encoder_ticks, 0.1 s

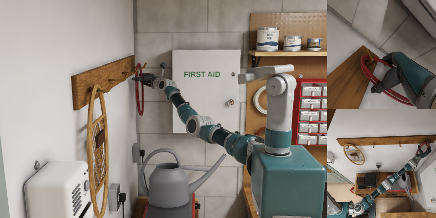R joints 92 51 10 28 7 -27 71, 602 -823 768, 98 -20 3, -20 -98 5, 82, tips 16 -6 124, 21 92 125, 4 91 125, -13 98 122, -28 102 104. Torso joints 881. Camera 295 968 997, 9 -97 -22, -100 -9 -1
3097,2631,2164,2368,2124,1744,2853,82,16,-6,124,21,92,125,4,91,125,-13,98,122,-28,102,104,881

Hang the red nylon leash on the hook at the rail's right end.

3095,2629,2164,2368,2121,1746,2856,68,16,26,126,20,73,125,4,86,124,-12,90,123,-28,102,104,881
